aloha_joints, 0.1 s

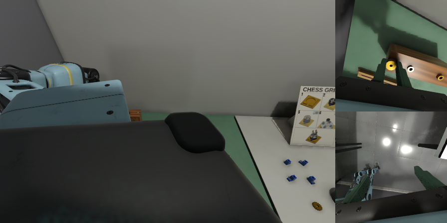R joints 17 116 10 99 118 -98 13, 351 -508 434, 0 0 -100, 0 -100 0, 110. L joints 102 135 -109 81 -85 70 -158, -47 763 121, 1 0 -100, 97 -23 1, 24. Torso joints 491. Base. Head 70 40. Camera 78 80 624, 26 72 -64, 94 -34 0
[1.772, 2.356, -1.903, 1.415, -1.477, 1.213, -2.763, 0.22, 0.289, 2.028, 0.183, 1.726, 2.060, -1.706, 0.224, 1.00, 0.491, 0.000, 0.000, 0.000, 1.220, 0.700]

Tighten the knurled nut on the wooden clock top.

[1.772, 2.357, -1.906, 1.416, -1.476, 1.210, -2.743, 0.16, 0.289, 2.027, 0.183, 1.727, 2.060, -1.706, 0.224, 1.00, 0.491, 0.000, 0.000, 0.000, 1.220, 0.700]
